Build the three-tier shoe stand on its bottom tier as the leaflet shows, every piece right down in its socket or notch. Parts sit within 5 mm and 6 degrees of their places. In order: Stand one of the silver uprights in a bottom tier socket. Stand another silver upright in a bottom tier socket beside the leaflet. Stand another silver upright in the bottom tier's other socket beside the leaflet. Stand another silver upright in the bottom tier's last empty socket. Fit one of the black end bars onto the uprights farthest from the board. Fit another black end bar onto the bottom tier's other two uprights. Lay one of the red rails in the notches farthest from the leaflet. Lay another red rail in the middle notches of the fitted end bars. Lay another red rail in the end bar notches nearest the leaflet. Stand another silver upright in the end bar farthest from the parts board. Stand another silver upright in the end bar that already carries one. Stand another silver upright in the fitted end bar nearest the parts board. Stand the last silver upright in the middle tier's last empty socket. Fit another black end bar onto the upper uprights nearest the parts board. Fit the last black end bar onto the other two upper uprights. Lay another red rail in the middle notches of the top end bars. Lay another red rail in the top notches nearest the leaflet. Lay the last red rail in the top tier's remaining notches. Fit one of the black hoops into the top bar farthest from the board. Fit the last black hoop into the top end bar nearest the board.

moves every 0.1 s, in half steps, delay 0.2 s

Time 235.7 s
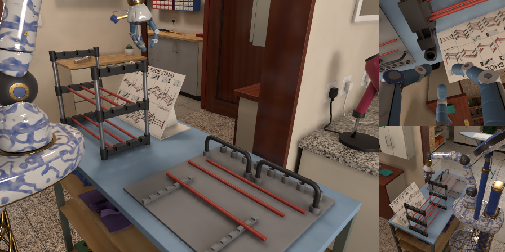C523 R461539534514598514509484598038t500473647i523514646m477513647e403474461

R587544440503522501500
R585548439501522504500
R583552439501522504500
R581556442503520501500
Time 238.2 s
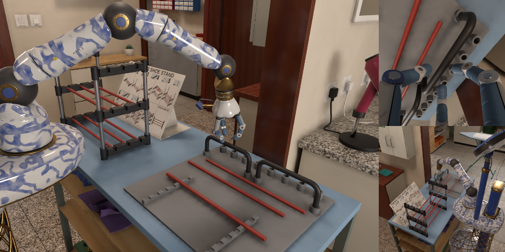C523 R536606485513598513572482567038t500473647i523514646m477513647e456512459

R513540519500502500500
R508534510
R503518503
R501506502
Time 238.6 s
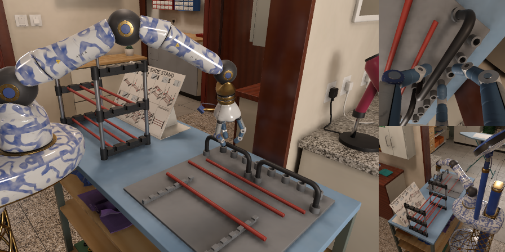C523 R538611487512598513573482566038t500473647i523514646m477513647e458517461

hold
Rt500503500i498499500m502499500
Rt500505500i496498500m504497500
Rt500506500
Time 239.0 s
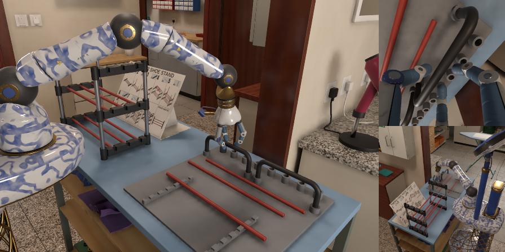C523 R538614488513598513573482566038t500473647i523514646m477513647e459519462

Rt500505500i496498500m504497500
Rt500505500i496498500m504498500
Rt500505500i496498500m505498500
Rt500501500i496497500m505497500
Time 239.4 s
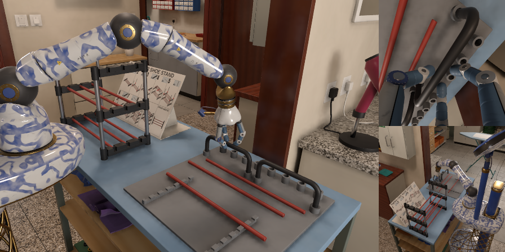C523 R538614488513598513573482566028t500479647i520512646m481511647e459519462

Ri496497500m505497499
Ri496497500m505496499
Ri495497500m505496499
Ri495497500m505496500
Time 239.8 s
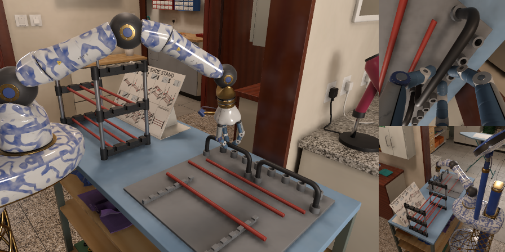C523 R538614488513598513573482566022t500480647i516510647m485510647e459519462

Ri495496499m505496499
Ri494496499m505496499
Ri499498499m506496499
Ri500499499m506496499
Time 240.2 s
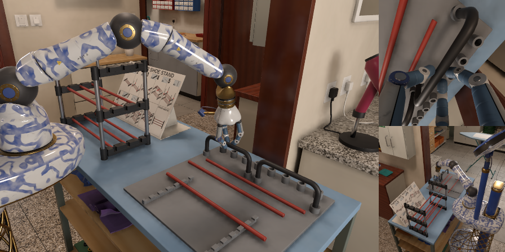C523 R538614488513598513573482566017t500479648i512508648m488508648e459519462

Rm506495499
Rt500506498i495496498m504495497
Rt500511495i489492494m510492492
Rt500516493i484489490m515489488
